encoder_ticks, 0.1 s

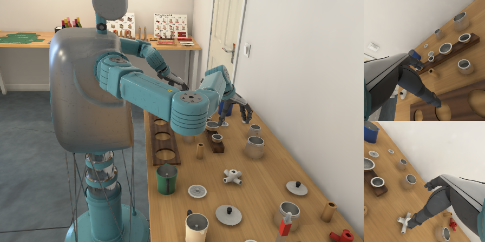R joints 86 70 -81 122 57 -70 57, 482 -297 1036, 0 0 -100, 100 0 0, 96, tips 15 -12 123, 21 106 124, 4 106 125. L joints 78 34 -86 134 38 -99 93, 399 89 982, 0 0 -100, -100 1 0, 96, tips 15 12 123, 21 -106 124, 4 -106 125. Torso joints 340. Base. Camera -91 -1068 1532, 37 80 -48, 92 -39 5
3029,2848,1130,3441,2701,1256,2694,96,15,-12,123,21,106,124,4,106,125,2933,2431,1065,3567,2478,919,3107,96,15,12,123,21,-106,124,4,-106,125,340,0,0,2048

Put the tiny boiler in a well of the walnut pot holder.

3009,2876,1128,3418,2692,1287,2680,94,15,-7,124,21,100,125,4,101,125,2921,2416,1041,3532,2449,997,3039,89,15,3,124,21,-97,125,4,-97,125,340,0,0,2048
